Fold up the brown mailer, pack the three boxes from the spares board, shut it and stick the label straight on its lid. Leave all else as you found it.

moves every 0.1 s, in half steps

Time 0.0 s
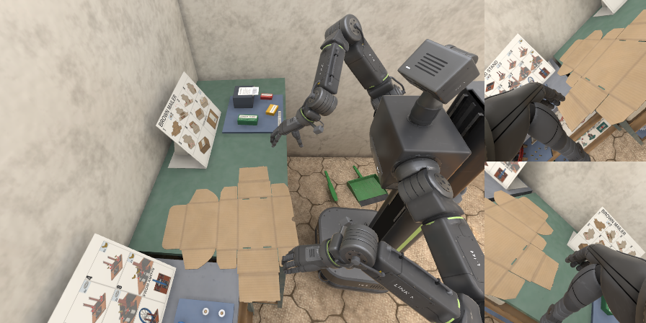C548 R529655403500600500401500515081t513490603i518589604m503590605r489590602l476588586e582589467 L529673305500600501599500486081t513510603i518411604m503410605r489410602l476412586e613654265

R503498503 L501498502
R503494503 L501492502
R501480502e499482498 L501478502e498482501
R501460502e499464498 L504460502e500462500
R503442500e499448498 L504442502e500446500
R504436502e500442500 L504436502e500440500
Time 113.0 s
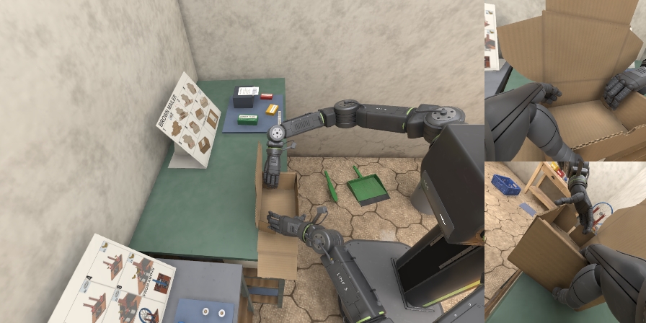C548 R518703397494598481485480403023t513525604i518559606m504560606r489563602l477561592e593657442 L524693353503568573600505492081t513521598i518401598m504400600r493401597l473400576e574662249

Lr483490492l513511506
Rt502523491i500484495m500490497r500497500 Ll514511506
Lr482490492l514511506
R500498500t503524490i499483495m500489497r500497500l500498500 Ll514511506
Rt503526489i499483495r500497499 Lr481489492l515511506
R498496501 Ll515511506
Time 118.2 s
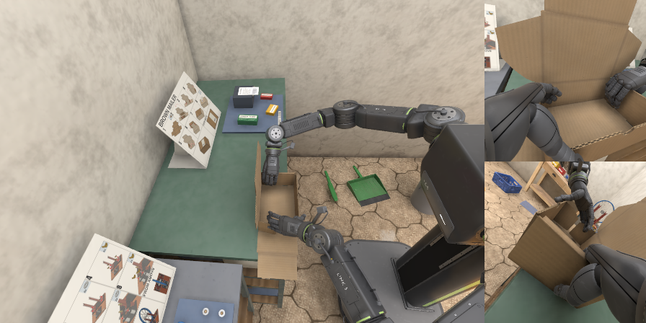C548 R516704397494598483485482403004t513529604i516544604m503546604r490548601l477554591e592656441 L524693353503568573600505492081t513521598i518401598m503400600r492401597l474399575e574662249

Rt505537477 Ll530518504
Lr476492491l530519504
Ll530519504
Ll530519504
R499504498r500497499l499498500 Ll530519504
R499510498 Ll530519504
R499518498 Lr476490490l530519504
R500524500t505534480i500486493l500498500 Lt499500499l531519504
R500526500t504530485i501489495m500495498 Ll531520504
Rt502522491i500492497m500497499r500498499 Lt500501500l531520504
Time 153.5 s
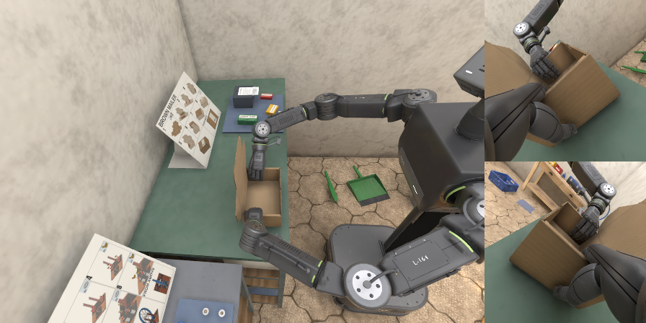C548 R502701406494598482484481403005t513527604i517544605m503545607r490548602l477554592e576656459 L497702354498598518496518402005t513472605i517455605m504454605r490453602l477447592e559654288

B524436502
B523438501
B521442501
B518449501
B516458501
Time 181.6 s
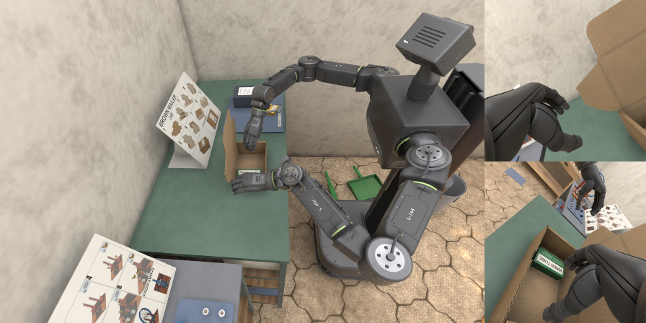C548 R500677433489599501463497407071t513498605i517581605m504580605r490581602l477582589e565639505 L488668368457587524590544501045t512489605i518432606m504432606r490432603l477430591e571646296

R520496608488544471500
R520498608488544471500
R522498607491546476500e552494556
R523500603493548482500e557488556
R528502599497550490500
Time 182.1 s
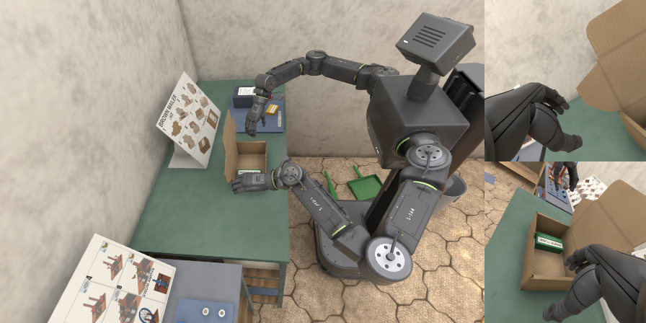C548 R504677453506600494437499422071t513498605i517581605m504580605r490581602l477582589e576638517 L488668369457587524590544501045t512489605i518432606m504432606r490432603l477430591e571646296

R528504596498552494500
R531506594499552498500
R530506592500552500500
R532506591500552500500
R532506591500552500500
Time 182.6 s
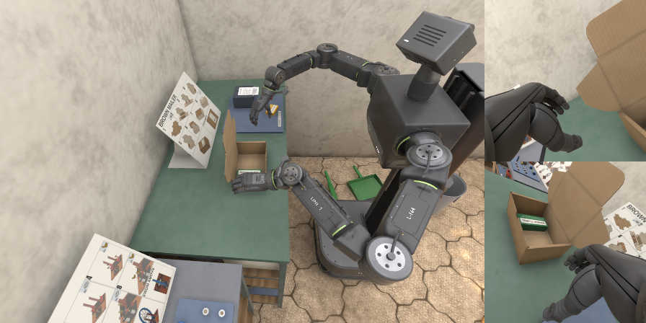C548 R509678469505599491417499445071t513498605i517581605m504580605r490581602l477582589e590637527 L488668369457587524590544501045t512489605i518432606m504432606r490432603l477430591e571646296

R532506591500552500500
R532506591500552500500
R530506592500552500500
R530506592502554499500
R530504592502554499500
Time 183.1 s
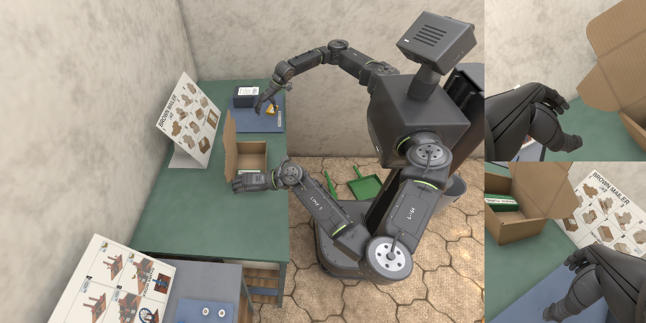C548 R516679488502599490402499480071t513498605i517581605m504580605r490581602l477582589e604637533 L488668369457587524590544501045t512489605i518432606m504432606r490432603l477430591e571646296

R532504591500554500500
R532504591500552500500
R532506591500552500500
R532506591502552499500
R532506591502552499500
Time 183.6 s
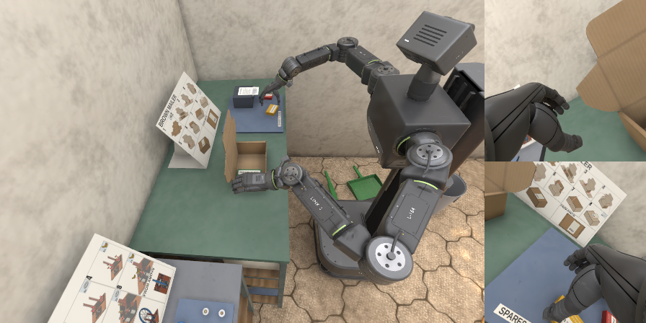C548 R521681505498599489401500515071t513498605i517581605m504580605r490581602l477582589e615637536 L488668369457587524590544501045t512489605i518432606m504432606r490432603l477430591e571646296

R532506591503554500500
R529506585501550502500
R521504563501538502500
R512500537
hold
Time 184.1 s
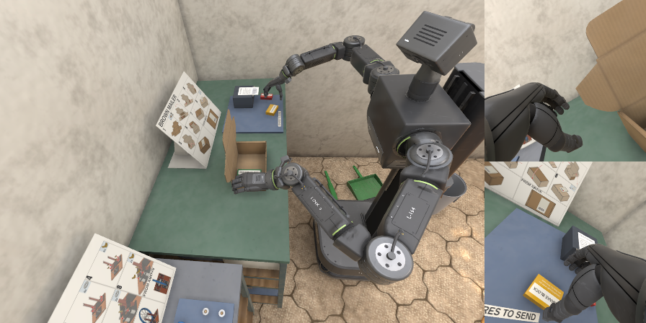C548 R526682519495599490409499543071t513498605i517581605m504580605r490581602l477582589e622636537 L488668369457587524590544501045t512489605i518432606m504432606r490432603l477430591e571646296

R504498505
hold
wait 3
R500498497
hold
hold
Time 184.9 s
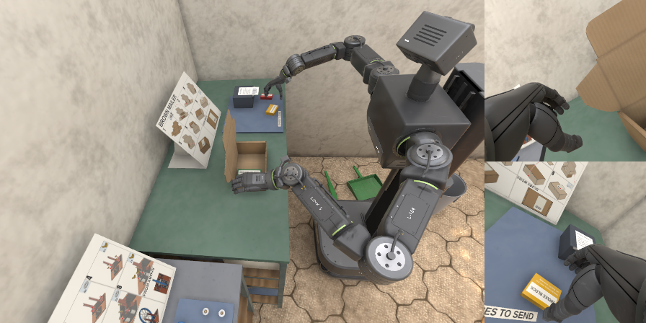C548 R526682520495599491410499544071t513498605i517581605m504580605r490581602l477582589e622636537 L488668369457587524590544501045t512489605i518432606m504432606r490432603l477430591e571646296

hold
R500538497500498500500
R497574497
R493596498
R490594501500498500500
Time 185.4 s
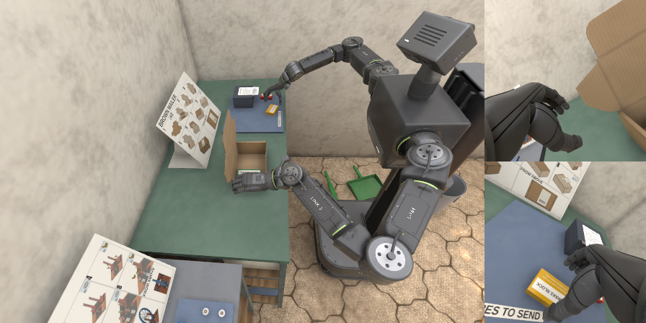C548 R525692520495599491410500543071t513498605i517581605m504580605r490581602l477582589e621638537 L488668369457587524590544501045t512489605i518432606m504432606r490432603l477430591e571646296

R490584501
R494572499
R499550498e483506498
R502528499
hold
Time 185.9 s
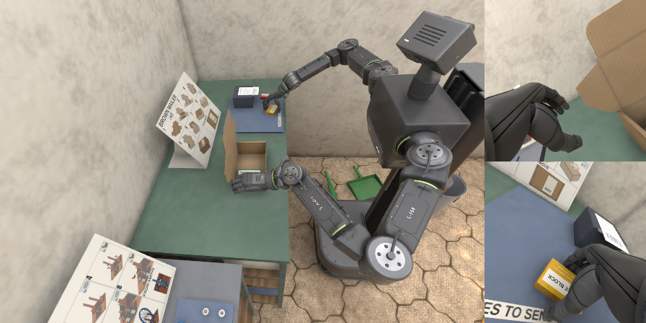C548 R524703520495599491409500542071t513498605i517581605m504580605r490581602l477582589e617640536 L488668369457587524590544501045t512489605i518432606m504432606r490432603l477430591e571646296

Rt500503500i500498500m500496501r500498500l500499501
Rt500505500i500495500m500494501r500496500l500497501
Rl500496502
Rt500505500i500495500m500495500r499496500l500495502
Rt500505500i500495500m500495500r499496500l500495501
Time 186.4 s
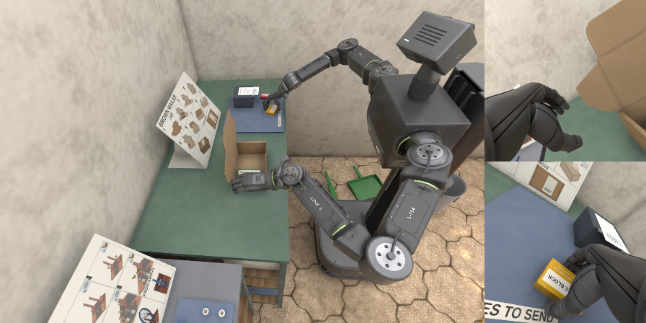C548 R524703520495599491409499542060t513503605i517575605m504578605r490576602l477576591e617640536 L488668369457587524590544501045t512489605i518432606m504432606r490432603l477430591e571646296

Ri500495500r500496500l500495501
Rt500504500i500495500m500495500r500495500l500495500
Rt500504500i500495500r500495500l500496500
Rt500504500i500495500m500495500r500495500l500496500
Rt500504500i500495500m500495500r500495500l500496500
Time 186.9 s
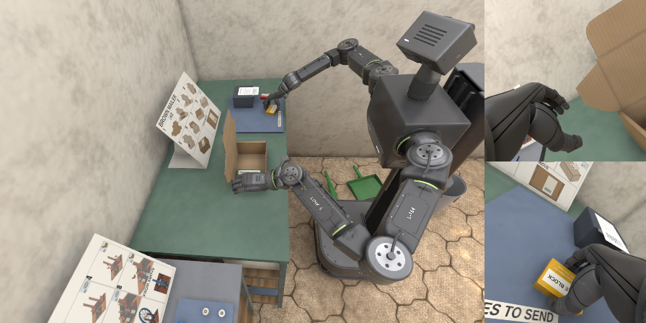C548 R524703520495599491409499542050t513509605i517568605m504575605r489569602l477568592e617640536 L488668369457587524590544501045t512489605i518432606m504432606r490432603l477430591e571646296

Rt500504500i500495500r500495500l500496500
Rt500499500i500501500m500495500r500495500l500496500
Ri500501500m500495500r500495500l500499500
Rr500500499l500502500
Rm500495500r500501500
Rm500495500
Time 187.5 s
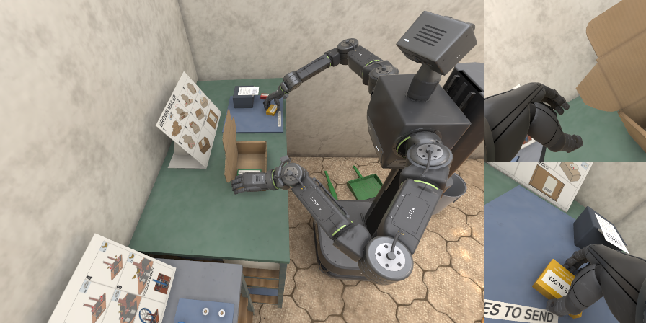C548 R524703520495599491409499542050t513507605i517568605m504572605r489566602l477567592e617640536 L488668369457587524590544501045t512489605i518432606m504432606r490432603l477430591e571646296

hold
Rm500495500l500501500
Rm500495500
hold
Rm500495500l500501500
Rm500495500
Rm500495500
Rm500494500l500501500
hold
Rm500494500
Rl500501500
Rm500494499
Rm500493499
Rt500507500i500497500m500497499r500499500l500501500
Rt501519498i500491499m500495499r500497499
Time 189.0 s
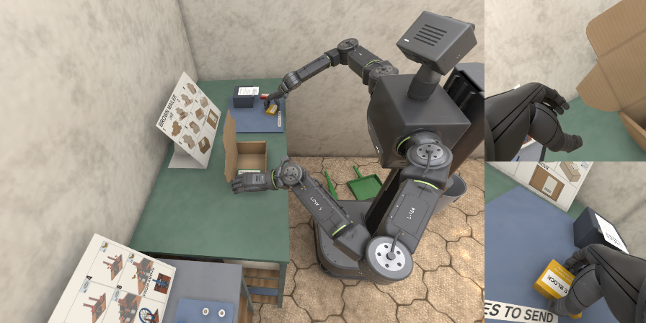C548 R524703520495599491409499542047t513508605i517568605m504566606r489566602l477571592e617640536 L488668369457587524590544501045t512489605i518432606m504432606r490432603l477430591e571646296

Rt502530494i500485498m500492498r500496499l500499500
Rt502530493i500485497m500490497r500496499l500499500
Rt501530492i500483497m500487497
Rt501530492i500482496l500499500
Rr501496500
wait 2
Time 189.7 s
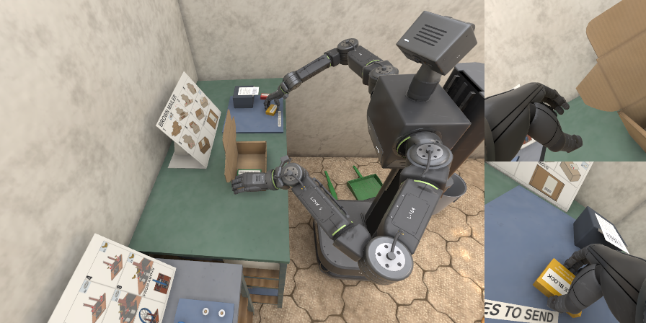C548 R524703520495599491409499542042t514511605i518566605m504566605r490565602l477569592e617640536 L488668369457587524590544501045t512489605i518432606m504432606r490432603l477430591e571646296

R504482499
R504462499
R509432498
R513408494
R514392486500494500500
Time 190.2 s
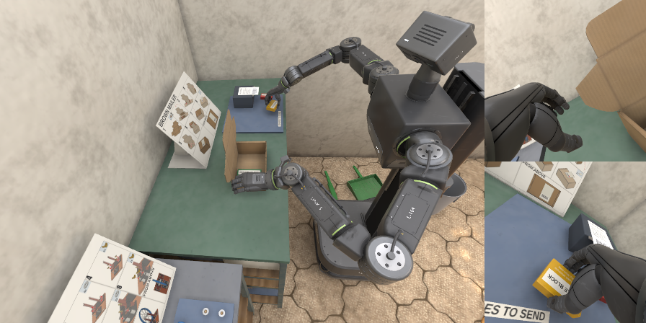C548 R525694520495599491409499543042t514511605i518566605m504565606r490565602l477569592e620638537 L488668369457587524590544501045t512489605i518432606m504432606r490432603l477430591e571646296

R510386471500484500500
R496410449500470500500
R485442429500460500500
R477470413500452500500
R473484408500448500500
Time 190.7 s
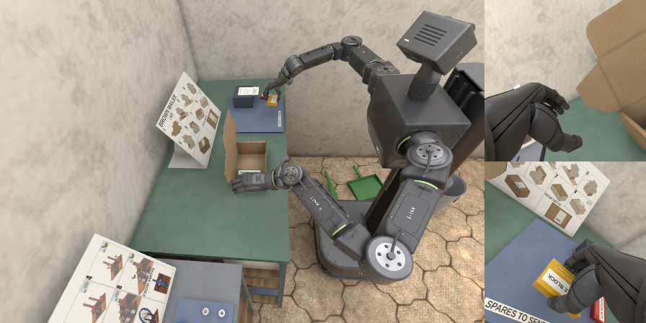C548 R523680509497599490403499522042t514511605i518566605m504565606r490565602l477569592e619636537 L488668369457587524590544501045t512489605i518432606m504432606r490432603l477430591e571646296

R472490404500446500500
R472492404500444500500e439498489
R472492404500444500500
R472492404500444500500
R472492404498446501500
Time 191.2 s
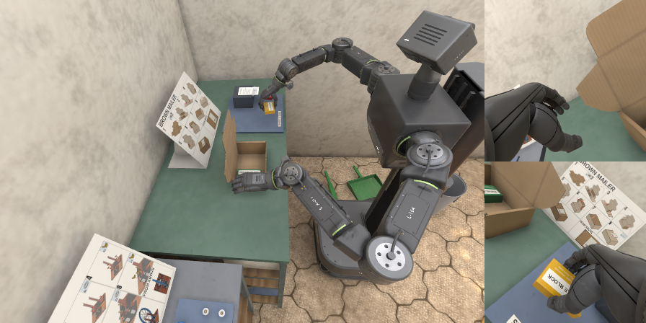C548 R517679491501600490401500486042t514511605i518566605m504565606r490565602l477569592e608636535 L488668369457587524590544501045t512489605i518432606m504432606r490432603l477430591e571646296

R472492404498446501500
R472492404498446501500t500531492i499484497r500495499
R472492404500444500500
R472492404500446500500e421502462
R470492402500446500500e419500456
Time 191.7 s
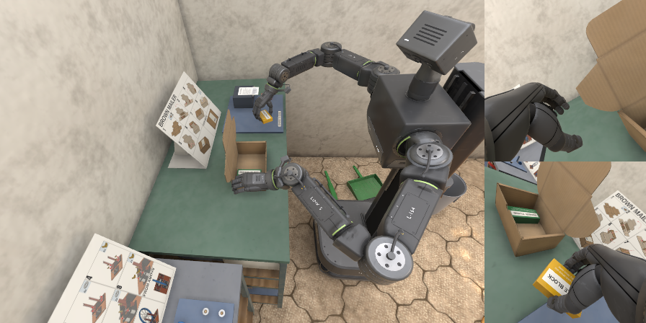C548 R511678473505600491412500452042t514511605i517566605m504565606r489564602l477569592e594637529 L488668369457587523590544501045t512489605i518432606m504432606r490432603l477430591e571646296

R470492402498446501500e421502452
R472492404498446501500e417504444
R473494405498446501500e417508439
R473494405500446500500e422510435
R474494407500446500500e423506429
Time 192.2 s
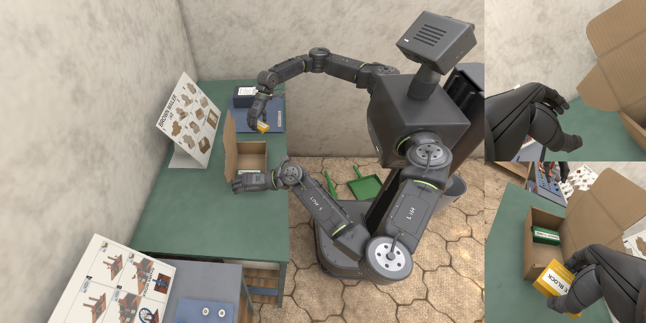C548 R505677455508599494434500424042t514511605i517566605m504565606r489564602l476569592e579638520 L488668369457587523590544501045t512489605i518432606m504432606r490432603l477430591e571646296

R476496408500444500500
R478496411498444501500
R478498414498446501500t499531492
R479498416498446501500
R479498416498446501500
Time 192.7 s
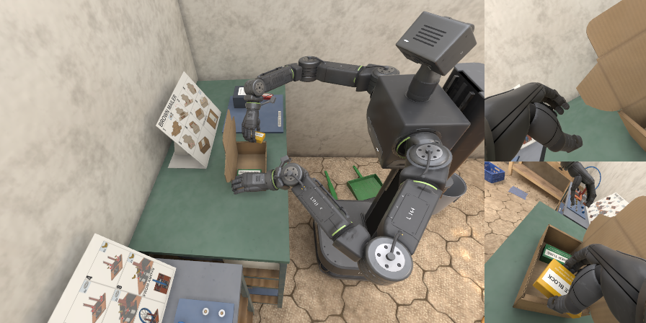C548 R501677440510599496462500407042t513511605i517566605m503565606r489565602l477569592e565639505 L488668369457587524590544501045t512489605i518432606m504432606r490432603l477430591e571646296

R481498415500446500500e443490394
R482498419500448500500e447480390
R488498439501462502500e461474416
hold
R500496487500490503500
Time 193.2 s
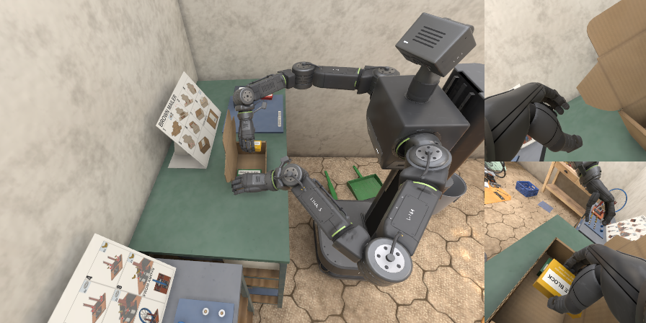C548 R497677426511599500492501400042t513511605i517566605m503565606r489565602l476569592e556637488 L488668368457587524590544501045t512489605i518432606m504432606r490432603l477430591e571646296

hold
hold
hold
R501540507e502514499 Le500490500
R503578513e504536502
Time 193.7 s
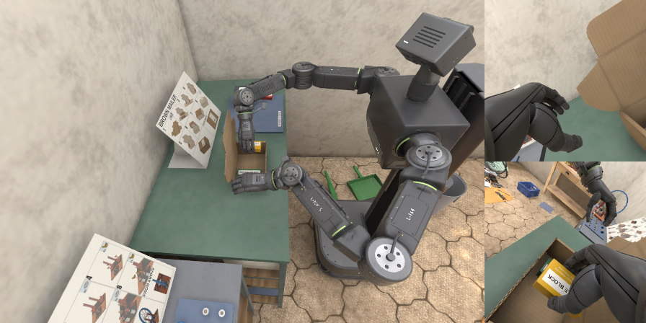C548 R497679427510600499493500400042t513511605i517566605m503565606r489565602l476569592e555637487 L488668368457587524590544501045t512489605i518432606m504432606r490432603l477430591e571646295

R502606514e502548496
R500612513e502554490
R498606507
R498596504
R500578503
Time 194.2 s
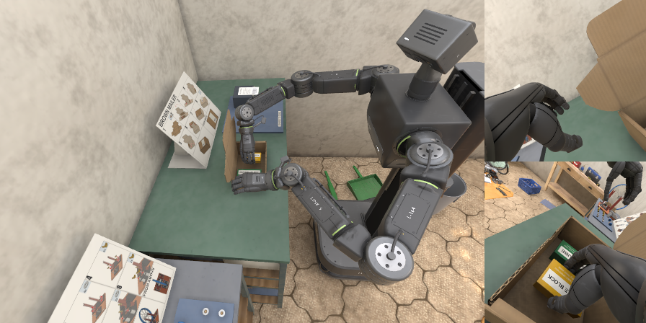C548 R496699428510599499493500400042t513511605i517566605m503565606r489565602l477569592e556646486 L488668368457587524590544501045t512489605i518432606m504432606r490432603l477430591e571645295

R501560502t499524495i500488498m500491498r500497500
R501536502t499508499i500496499m500497499r500499500
R501518502t500499500i500501500m500501500r500501500
Rt500499500r500501500l500502500
Rt500499500i500502500m500502500r500502500
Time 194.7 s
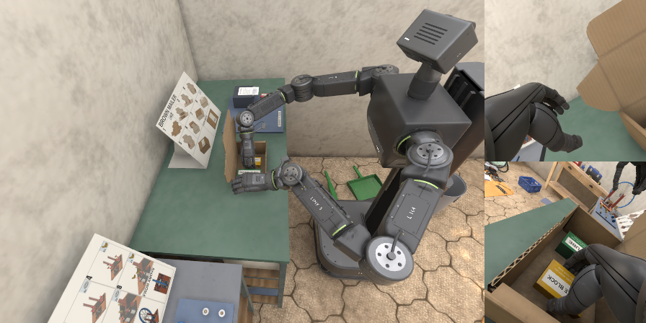C548 R496705428510599499493500400047t513508605i517567605m503566605r489566602l476571592e556650484 L488668368457587524590544501045t512489605i518432606m504432606r490432603l477430591e571645295

Rt500499500i500503500m500503500r500503500l500504500
Rt500495500i500506500m500507500r500506500
Rt500491499i500510500m500513499r500510500l501507498
Rt500494499i500507500m500513499
Rt500497500m500511499
Rt500501500m500502500l500501500
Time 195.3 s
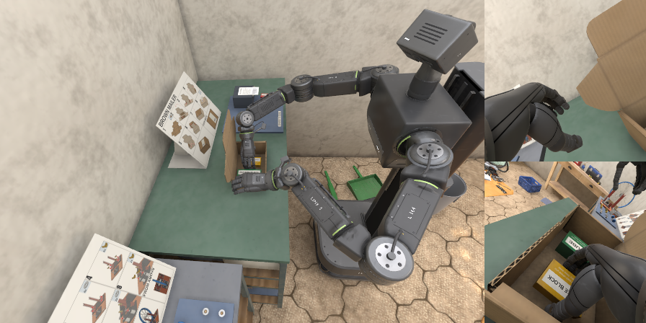C548 R496705428510599499493500400065t513501604i517576605m503579605r489576602l477578590e556650484 L488668368457587524590544501045t512489605i518432606m504432606r490432603l477430591e571645295

Rm500499501
Rm500497501
hold
Rm500497500
Rm500497500
hold
Rm500498500
hold
R503500503
R504500505
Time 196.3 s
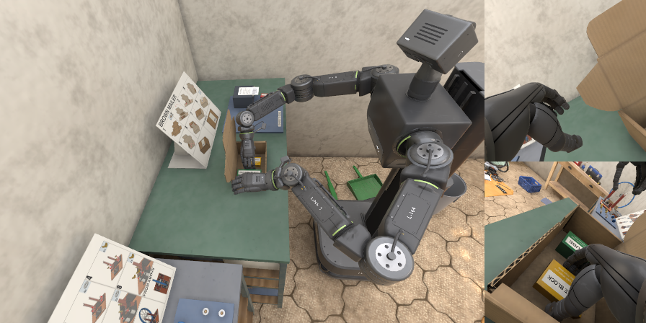C548 R496705428510600499493500400062t513502604i517577605m503576605r489577602l477578591e556650484 L488668368457587524590544501045t512489605i518432606m504432606r490432603l477430591e571645295

hold
hold
hold
hold
R507452502
R511406504e499450524
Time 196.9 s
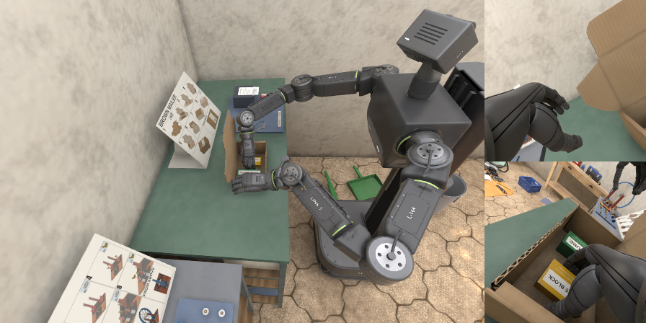C548 R496705429510599499493500400062t513502604i517577605m503576605r489577602l477578591e556650485 L488668368457587524590544501045t512489605i518432606m504432606r490432603l477430591e571645295

R519364510500502500500e502430540
R527354519500504500500t500499500i500502500m500502500r500502500l500502499e510428549
R528378537500514497500t500497500i500503500m500504500r500503500l500503499e516440557
R525410552499524496500t500499500i500501500m500502500r500502500l500501499e524456563
R520446561498532494500t500495500i500504500m500505500r500504500l499504498e532472567
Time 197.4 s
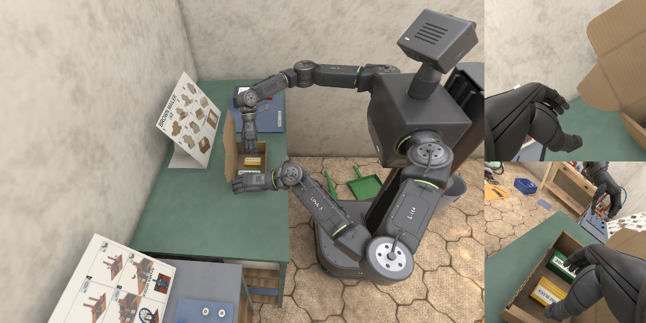C548 R500682433510599499488500401066t513500604i517579605m503578605r489579602l477579590e559638495 L488668368457587524590544501045t512489605i518432606m504432606r490432603l477430591e571645295

R514470564496536493500t500498500i500501500m500502500r500502500l500502499
R513484562498536494500t500494500i500506500m500506500r500506500l500504498
R511492563498538494500t500499500i500501500m500502500r500502500l501500500
R511492563498538494500t500494500i500506500m500507500r500506500l500504498
R512494571498540494500t500494499i500505499m500506500r500506500l500504498
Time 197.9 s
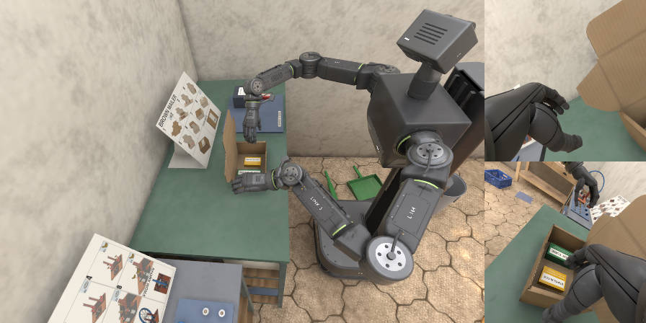C548 R502678444513599495464500407076t513495604i517583605m503584605r489584603l477582588e566636507 L488668368457587524590544501045t512489605i518432606m504432606r490432603l477430591e571645295

R516496588498542494500
R520498611499546496500l500503499e566490573
R525500633499548498500
R527504647499550498500
R530506655499548498500
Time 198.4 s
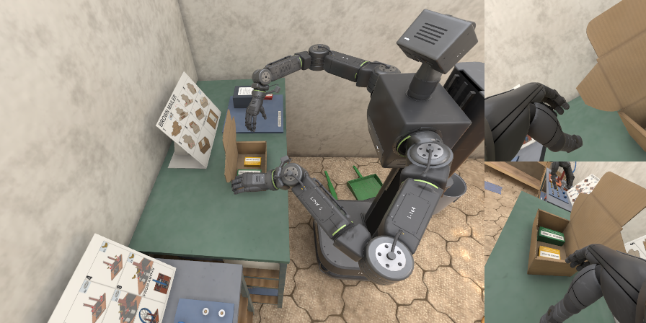C548 R505677465513599489438499421081t513490603i517588604m503589605r489590603l477586587e580634521 L488668369457587524590544501045t512489605i518432606m504432606r490432603l477430591e571645295

R530506657499548498500
R530506657500546500500
R530506657502548499500e587496547
R531508659502548499500
R531506659502548499500
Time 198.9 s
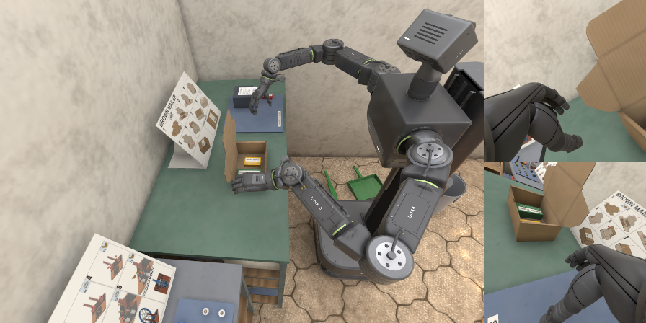C548 R511679495509598485417499445081t513490603i517588604m503589605r489590603l477586587e598635531 L488668369457587524590544501045t512489605i518432606m504432606r490432603l477430591e571645295

R531506659500548500500
R530506657500546500500
R530508657502546499500
R530506657503546500500
R530506657503548500500
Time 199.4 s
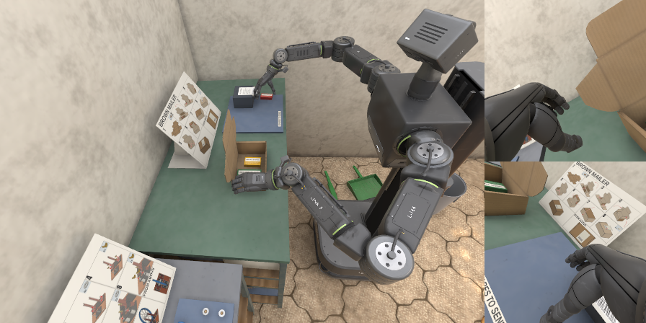C548 R516680522505598483405500469081t513490603i517588604m503589605r489590603l477586587e610635535 L488668369457587524590544501045t512489605i518432606m504432606r490432603l477430591e571645296

R531506656503548500500
R531506656500548500500
R531506649500546500500
R523504611500534500500
hold
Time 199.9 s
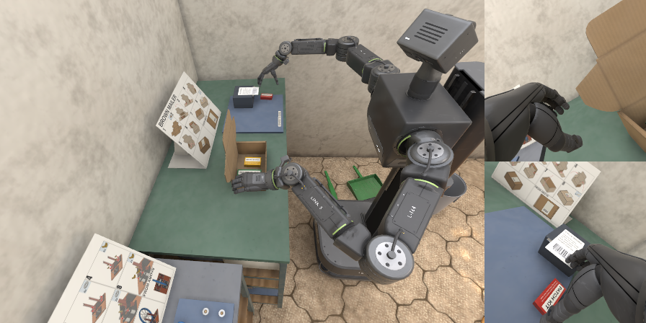C548 R522682553499598482400500502081t513490603i517588604m503589605r489590603l477586587e615636536 L488668369457587524590544501045t512489605i518432606m504432606r490432603l477430591e571645296

R506498526
R502498506503504500500
hold
hold
hold
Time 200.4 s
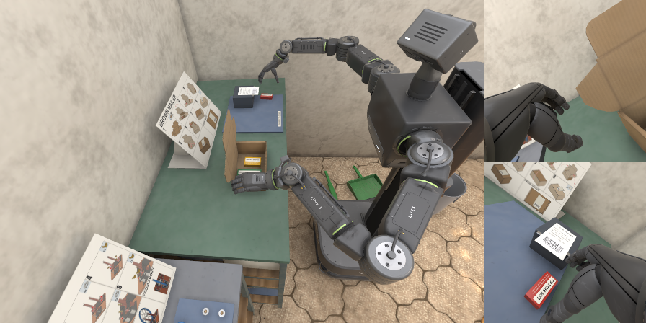C548 R523682557499598483400500506081t513490603i517588604m503589605r489590603l477586587e615636536 L488668369457587524590544501045t512489605i518432606m504432606r490432603l477430591e571645296

hold
hold
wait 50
R504504502496512501500
R504512505488526502500
R502534506488530502500
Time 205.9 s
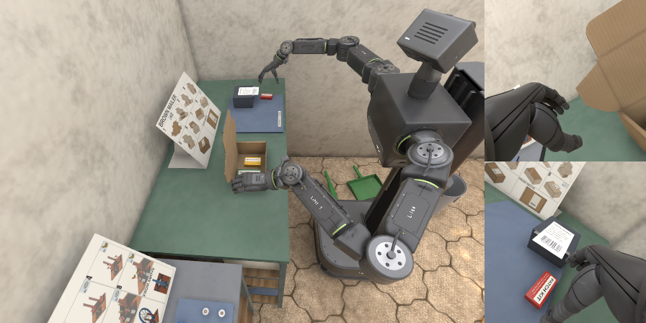C548 R523683557497598480401500513081t513490603i517588604m503589605r489590603l477586587e616636536 L488668369457587524590544501045t512489605i518432606m504432606r490432603l477430591e571645296

R498552504488526502500
R493566498493518501500e486508499
R485572492
R480566485
R479560481
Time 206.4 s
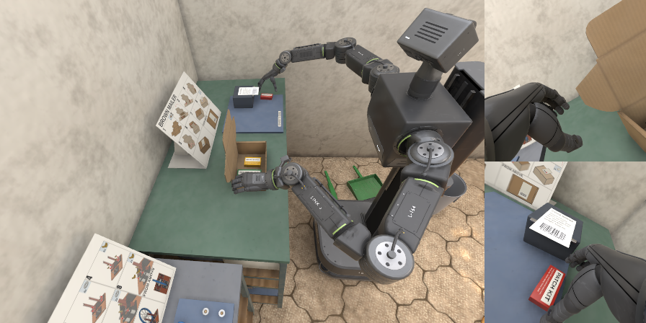C548 R520695556495597476403500523081t513490603i517588604m503589605r489590603l477586587e614638536 L488668369457587523590544501045t512489605i518432606m504432606r490432603l477430591e571645296

R485552482
R492546484
R497532490
R499518493
hold
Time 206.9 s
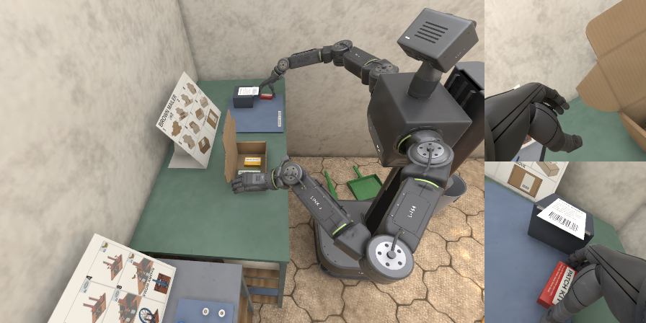C548 R518703554494597476403500523081t513490603i517588604m503589605r489590603l477586587e610640535 L488668369457587524590544501045t512489605i518432606m504432606r490432603l477430591e571645296

Rt500507501i500494501m500498500r501497500l499497501
Rt500509501i500492501m500495500r501495500l500496502
Rt500509501l500496502
Rt500506500i500495500m500494500r500496500l500495502
Rt500506500i500495500m500494500r500496500l500495502
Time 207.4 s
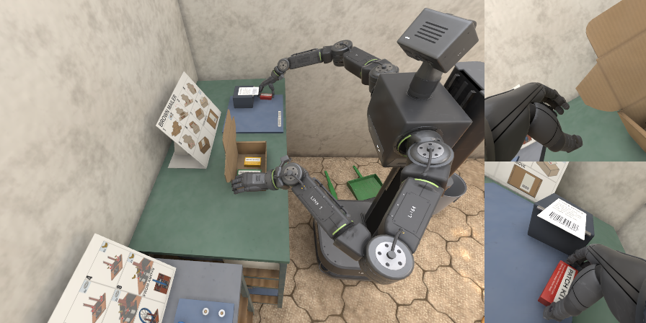C548 R518703554494597477403500523070t513500604i517579605m503586605r490585602l477578591e610640535 L488668369457587524590544501045t512489605i518432606m504432606r490432603l477430591e571645296

Rt500506500i500495500m500494500r500496500l500495502
Rt500501500i501500500m500494500r500495500l499495501
Rm500494500r500495500l499496500
Rm500494500r500495500
Rm500494500r500495500l500497499
Rm500494501r500494500l500496500
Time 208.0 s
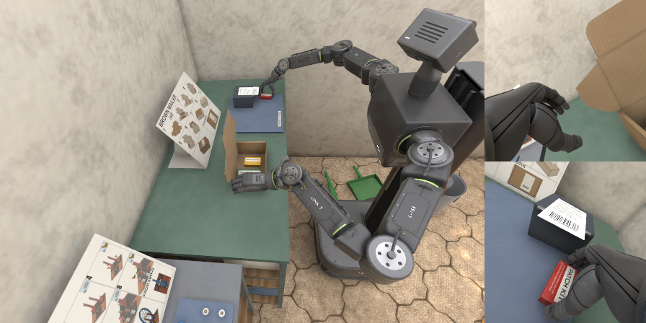C548 R518703554494597477403500523067t513500604i518579605m503579605r490580602l477570592e611640535 L488668369457587524590544501045t512489605i518432606m504432606r490432603l477430591e571645296

Rt500506501i499497501m500499501r499493500l500501500
Rt500515501i499493501m500497501l500506500
Rt501524499i499489500m500494500r500497500
Rt501526498i500487500m500492500r501497500
Rt501524498i500486500
